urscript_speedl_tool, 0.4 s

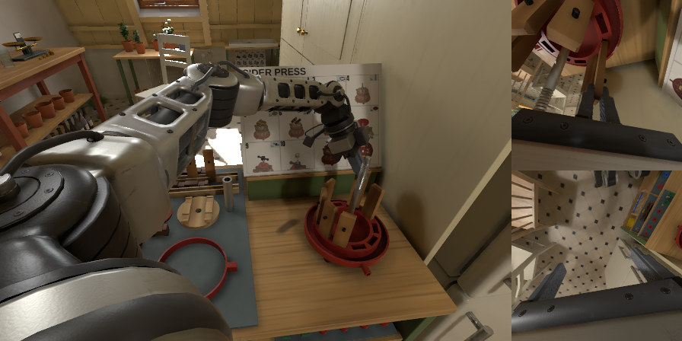R 433 110 -105, 0 100 0, -62 0 78, 110. L 266 369 483, 50 82 -28, 49 0 87, 11. Base. Head 52 37. Camera 539, 0 60 80, 100 0 0

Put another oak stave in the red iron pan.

speedl(in_tool([0.000, 0.000, 0.000, 0.00, 0.00, 0.00]), a=5) # right
rq_move(0) # right
speedl(in_tool([0.013, 0.001, 0.020, 0.00, 0.00, 0.00]), a=5) # left
rq_move(255) # left
set_base([0.000, 0.000, 0.000])
set_head([0.00, 0.00])
